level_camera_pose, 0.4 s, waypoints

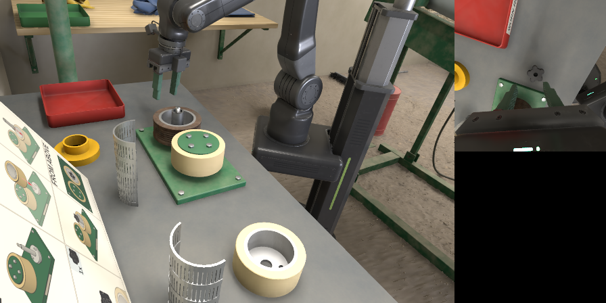R -126 401 860, -11 99 -1, 60 8 79, 53. Camera 494, 6 56 83, 99 -11 0
R468600465489599499560508579053

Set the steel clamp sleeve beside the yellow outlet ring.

R474587450467594494510509599046
